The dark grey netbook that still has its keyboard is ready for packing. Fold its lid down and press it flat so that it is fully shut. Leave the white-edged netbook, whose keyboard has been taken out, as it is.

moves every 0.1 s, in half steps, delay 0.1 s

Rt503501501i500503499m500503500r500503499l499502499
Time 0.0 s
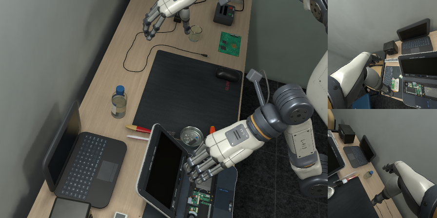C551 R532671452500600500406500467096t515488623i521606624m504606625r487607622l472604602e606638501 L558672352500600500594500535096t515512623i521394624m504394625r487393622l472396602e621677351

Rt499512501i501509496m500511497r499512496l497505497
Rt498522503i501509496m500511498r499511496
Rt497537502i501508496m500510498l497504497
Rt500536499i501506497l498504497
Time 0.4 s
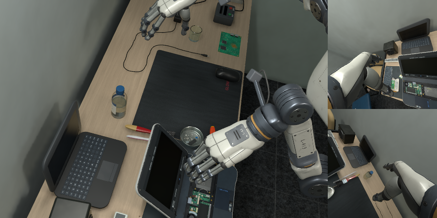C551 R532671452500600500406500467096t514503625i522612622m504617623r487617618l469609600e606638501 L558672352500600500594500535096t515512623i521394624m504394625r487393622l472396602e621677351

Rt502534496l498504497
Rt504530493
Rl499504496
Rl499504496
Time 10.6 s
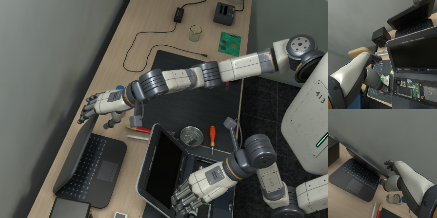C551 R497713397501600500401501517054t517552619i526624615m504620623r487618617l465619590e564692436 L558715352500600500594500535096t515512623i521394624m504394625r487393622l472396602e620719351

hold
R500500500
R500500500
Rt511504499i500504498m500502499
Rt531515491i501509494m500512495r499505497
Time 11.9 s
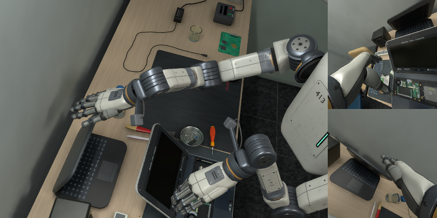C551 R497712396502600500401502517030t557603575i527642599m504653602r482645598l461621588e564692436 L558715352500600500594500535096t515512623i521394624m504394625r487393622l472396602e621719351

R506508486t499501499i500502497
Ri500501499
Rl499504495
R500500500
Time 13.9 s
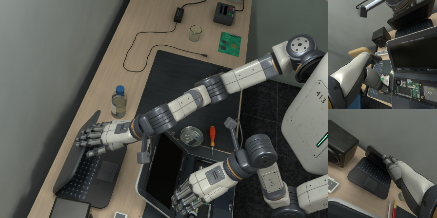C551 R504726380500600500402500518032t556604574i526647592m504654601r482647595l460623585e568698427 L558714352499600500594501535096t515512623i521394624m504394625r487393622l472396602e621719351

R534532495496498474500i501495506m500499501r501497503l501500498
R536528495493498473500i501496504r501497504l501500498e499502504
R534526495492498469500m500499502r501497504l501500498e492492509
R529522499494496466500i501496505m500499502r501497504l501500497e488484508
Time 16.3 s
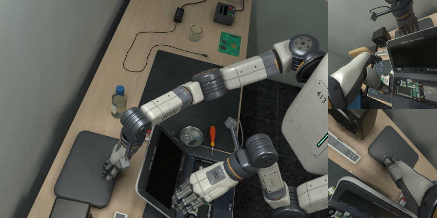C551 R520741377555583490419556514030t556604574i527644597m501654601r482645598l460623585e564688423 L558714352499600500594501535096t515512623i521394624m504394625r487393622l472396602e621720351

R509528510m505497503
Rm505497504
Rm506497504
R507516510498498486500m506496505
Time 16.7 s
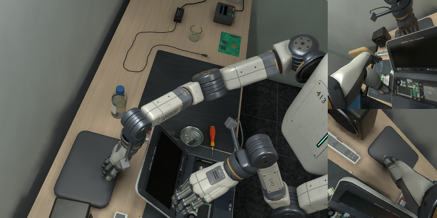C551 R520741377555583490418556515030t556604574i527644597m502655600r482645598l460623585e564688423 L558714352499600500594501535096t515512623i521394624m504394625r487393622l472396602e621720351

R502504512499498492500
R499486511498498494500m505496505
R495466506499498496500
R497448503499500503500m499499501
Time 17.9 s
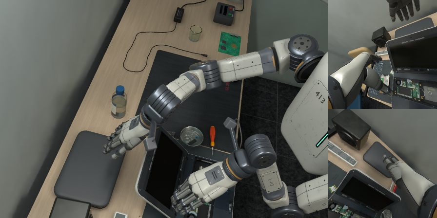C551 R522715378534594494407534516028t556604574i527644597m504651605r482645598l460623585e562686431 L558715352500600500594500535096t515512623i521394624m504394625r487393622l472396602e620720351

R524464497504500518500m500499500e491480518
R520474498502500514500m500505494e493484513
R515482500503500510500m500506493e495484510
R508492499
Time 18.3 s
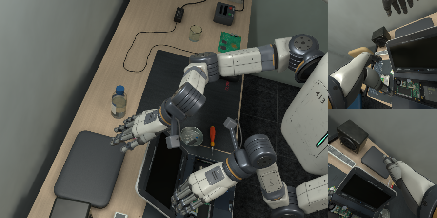C551 R526708378521598496404522517027t556604574i527644597m504649608r482645598l460623585e560683434 L558714352500600500594500535096t515512623i521394624m504394625r487393622l472396602e620719351

hold
Rm500499500
hold
Rm500503496
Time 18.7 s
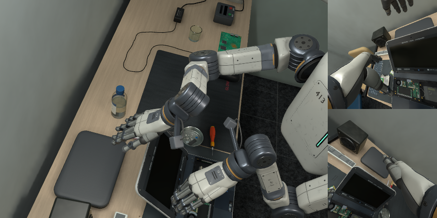C551 R527707378521598497404521517027t556604574i527644597m504649608r482645598l460623585e560681435 L558715352500600500594500535096t515512623i521394624m504394625r487393622l472396602e621719351

Rm500506493
hold
hold
Rm500503496
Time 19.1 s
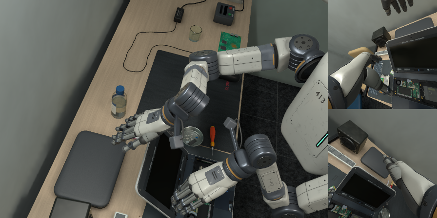C551 R527707377521598496404521517028t556604574i527644597m504651605r482645598l460623585e560681435 L558715352500600500594500535096t515512623i521394624m504394625r487393622l472396602e621719351

Rm500499500
hold
Rm500503496
hold
hold
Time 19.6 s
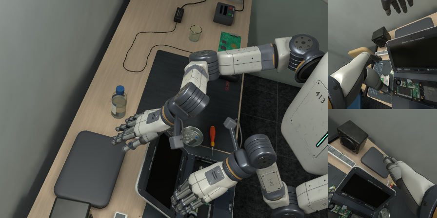C551 R527707377521598497404521517027t556604574i527644597m504648608r482645598l460623585e560681435 L558715352500600500594500535096t515512623i521394624m504394625r487393622l472396602e621719351

hold
Rm500504495
hold
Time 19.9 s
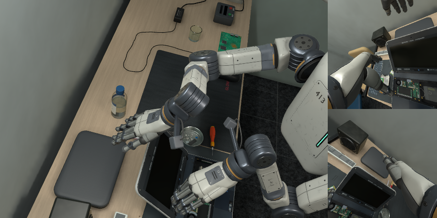C551 R527707377521598497404521517028t556604574i527644597m504650606r482645598l460623585e560681435 L558715352500600500594500535096t515512623i521394624m504394625r487393622l472396602e621719351

hold
hold
Rm500499500
Rm500503496
hold
hold
hold
hold
Rm500499500
Rm500503496
done
